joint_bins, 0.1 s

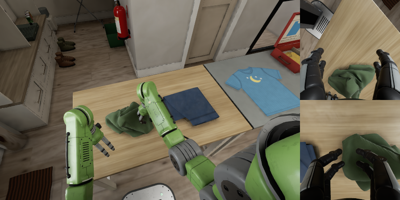R joints -12 -7 52 57 135 127 54, 500 -107 911, 0 0 -100, -5 100 0, 33, tips 19 -26 147, 18 23 147, -18 24 147, -18 -23 147. L joints -6 -27 53 87 119 150 -16, 406 165 951, 0 0 -100, 77 64 0, 126, tips 18 74 147, 18 -74 147, -18 -74 147, -18 74 147. Torso joints 813. Base. Camera 104 -18 1650, 57 -15 -81, -25 -97 0

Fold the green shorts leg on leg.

127 126 126 129 131 124 125 108 128 128 128 128 128 128 128 128 128 128 128 128 128 128 128 128 128 128 128 255 128 128 128 128 128 128 128 128 128 128 128 128 128 128 128 128
